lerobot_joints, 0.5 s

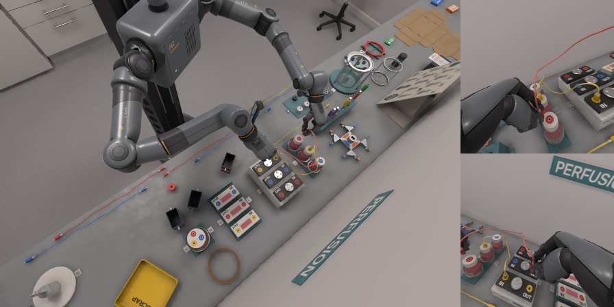R joints 42 73 -44 127 43 -71 98, 593 -191 1037, 17 33 -93, 90 -44 1, 0, tips 17 42 123, 25 62 127, 6 38 117, -14 43 56. L joints 62 39 -60 75 78 -44 23, 710 35 935, -12 -34 -93, -90 43 -4, 0, tips 16 -39 123, 24 -58 126, 6 -41 121, -14 -43 57. Torso joints 665. Base. Camera 580 -574 1780, -13 38 -92, 89 45 6
{"right_j1.pos": 41.7, "right_j2.pos": 73.4, "right_j3.pos": -44.4, "right_j4.pos": 126.9, "right_j5.pos": 42.7, "right_j6.pos": -70.7, "right_j7.pos": 98.2, "right_grip.pos": 0, "right_thumb_x.pos": 16.9, "right_thumb_y.pos": 41.9, "right_thumb_z.pos": 122.8, "right_index_x.pos": 24.8, "right_index_y.pos": 61.5, "right_index_z.pos": 126.7, "right_middle_x.pos": 5.6, "right_middle_y.pos": 38.3, "right_middle_z.pos": 117.2, "right_ring_x.pos": -13.6, "right_ring_y.pos": 43.3, "right_ring_z.pos": 56.1, "left_j1.pos": 62.2, "left_j2.pos": 39.2, "left_j3.pos": -59.8, "left_j4.pos": 75.3, "left_j5.pos": 77.8, "left_j6.pos": -44.4, "left_j7.pos": 23.4, "left_grip.pos": 0, "left_thumb_x.pos": 16.0, "left_thumb_y.pos": -38.8, "left_thumb_z.pos": 122.6, "left_index_x.pos": 24.5, "left_index_y.pos": -58.4, "left_index_z.pos": 126.0, "left_middle_x.pos": 5.6, "left_middle_y.pos": -40.7, "left_middle_z.pos": 120.7, "left_ring_x.pos": -13.6, "left_ring_y.pos": -43.1, "left_ring_z.pos": 56.5, "t1.pos": 664.7, "forward.pos": 0.0, "left.pos": 0.0, "turn_left.pos": 0.0}

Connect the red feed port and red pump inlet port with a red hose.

{"right_j1.pos": 41.7, "right_j2.pos": 73.4, "right_j3.pos": -44.4, "right_j4.pos": 126.9, "right_j5.pos": 42.7, "right_j6.pos": -70.8, "right_j7.pos": 98.2, "right_grip.pos": 0, "right_thumb_x.pos": 24.2, "right_thumb_y.pos": 82.7, "right_thumb_z.pos": 97.8, "right_index_x.pos": 21.7, "right_index_y.pos": 19.6, "right_index_z.pos": 103.1, "right_middle_x.pos": 5.6, "right_middle_y.pos": 30.0, "right_middle_z.pos": 111.0, "right_ring_x.pos": -13.4, "right_ring_y.pos": 43.4, "right_ring_z.pos": 56.1, "left_j1.pos": 61.6, "left_j2.pos": 38.8, "left_j3.pos": -60.4, "left_j4.pos": 76.1, "left_j5.pos": 76.3, "left_j6.pos": -43.4, "left_j7.pos": 24.3, "left_grip.pos": 0, "left_thumb_x.pos": 25.9, "left_thumb_y.pos": -83.1, "left_thumb_z.pos": 94.4, "left_index_x.pos": 21.5, "left_index_y.pos": -21.5, "left_index_z.pos": 105.0, "left_middle_x.pos": 5.6, "left_middle_y.pos": -25.2, "left_middle_z.pos": 108.3, "left_ring_x.pos": -13.5, "left_ring_y.pos": -43.2, "left_ring_z.pos": 56.5, "t1.pos": 664.6, "forward.pos": 0.0, "left.pos": 0.0, "turn_left.pos": 0.0}
